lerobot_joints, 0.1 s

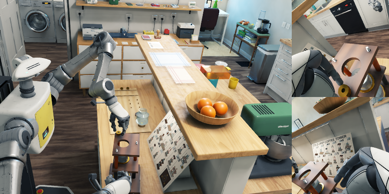R joints 20 69 3 88 -53 78 -169, 525 -360 1090, -29 82 -50, 94 33 0, 19, tips 16 33 134, 25 69 135, 6 68 135, -11 69 131. L joints 125 48 -100 131 74 -52 90, 506 -58 1079, -2 0 -100, -86 50 2, 17, tips 15 -27 134, 17 -74 135, 7 -46 78, -11 -44 71. Torso joints 641. Base. Camera 590 -1080 1888, 3 86 -50, 100 1 8
{"right_j1.pos": 20.2, "right_j2.pos": 69.0, "right_j3.pos": 3.0, "right_j4.pos": 88.0, "right_j5.pos": -52.6, "right_j6.pos": 77.5, "right_j7.pos": -169.0, "right_grip.pos": 18, "right_thumb_x.pos": 15.7, "right_thumb_y.pos": 33.1, "right_thumb_z.pos": 134.1, "right_index_x.pos": 24.8, "right_index_y.pos": 68.6, "right_index_z.pos": 135.5, "right_middle_x.pos": 6.5, "right_middle_y.pos": 68.2, "right_middle_z.pos": 134.9, "right_ring_x.pos": -11.3, "right_ring_y.pos": 69.3, "right_ring_z.pos": 131.4, "left_j1.pos": 125.1, "left_j2.pos": 48.0, "left_j3.pos": -99.9, "left_j4.pos": 131.3, "left_j5.pos": 74.4, "left_j6.pos": -51.8, "left_j7.pos": 89.7, "left_grip.pos": 16, "left_thumb_x.pos": 14.6, "left_thumb_y.pos": -26.8, "left_thumb_z.pos": 134.5, "left_index_x.pos": 16.6, "left_index_y.pos": -74.0, "left_index_z.pos": 135.4, "left_middle_x.pos": 7.1, "left_middle_y.pos": -46.0, "left_middle_z.pos": 78.2, "left_ring_x.pos": -10.7, "left_ring_y.pos": -43.5, "left_ring_z.pos": 70.8, "t1.pos": 641.2, "forward.pos": 0.0, "left.pos": 0.0, "turn_left.pos": 0.0}

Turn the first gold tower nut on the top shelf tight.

{"right_j1.pos": 20.1, "right_j2.pos": 69.1, "right_j3.pos": 3.0, "right_j4.pos": 88.0, "right_j5.pos": -52.6, "right_j6.pos": 77.5, "right_j7.pos": -169.0, "right_grip.pos": 19, "right_thumb_x.pos": 16.0, "right_thumb_y.pos": 32.8, "right_thumb_z.pos": 134.2, "right_index_x.pos": 24.6, "right_index_y.pos": 68.5, "right_index_z.pos": 135.7, "right_middle_x.pos": 6.5, "right_middle_y.pos": 68.4, "right_middle_z.pos": 135.0, "right_ring_x.pos": -11.3, "right_ring_y.pos": 69.4, "right_ring_z.pos": 131.4, "left_j1.pos": 130.7, "left_j2.pos": 40.5, "left_j3.pos": -100.5, "left_j4.pos": 129.7, "left_j5.pos": 80.7, "left_j6.pos": -67.0, "left_j7.pos": 116.8, "left_grip.pos": 17, "left_thumb_x.pos": 14.9, "left_thumb_y.pos": -26.6, "left_thumb_z.pos": 134.5, "left_index_x.pos": 16.5, "left_index_y.pos": -73.5, "left_index_z.pos": 135.3, "left_middle_x.pos": 7.1, "left_middle_y.pos": -46.6, "left_middle_z.pos": 79.6, "left_ring_x.pos": -10.8, "left_ring_y.pos": -43.4, "left_ring_z.pos": 70.8, "t1.pos": 640.6, "forward.pos": 0.0, "left.pos": 0.0, "turn_left.pos": 0.0}
